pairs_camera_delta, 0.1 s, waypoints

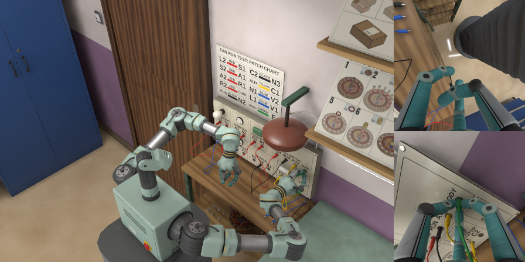R 488 202 1812, 74 -44 51, 5 79 61, 13, tips 0 -15 146, 12 7 146, -13 8 145. L 132 242 1791, -7 89 45, -54 35 -77, 28, tips 0 -28 102, 17 -9 146, -17 -10 147. Base. Camera 1551, -7 -77 -63

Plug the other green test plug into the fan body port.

R: position x=+1 y=+0 z=+0 rotation rx=-0.1 ry=-0.6 rz=-0.6 grip=+25 thumb thumb_x=+0 thumb_y=-13 thumb_z=+1 index index_x=+11 index_y=+8 index_z=+1 middle middle_x=-9 middle_y=+6 middle_z=+1 | L: position x=+0 y=+0 z=+0 grip=+1 thumb thumb_x=+0 thumb_y=+0 thumb_z=+0 index index_x=+0 index_y=+0 index_z=+0 middle middle_x=+0 middle_y=+0 middle_z=+0 | base forward=+0 left=+0 turn_left=+0.0
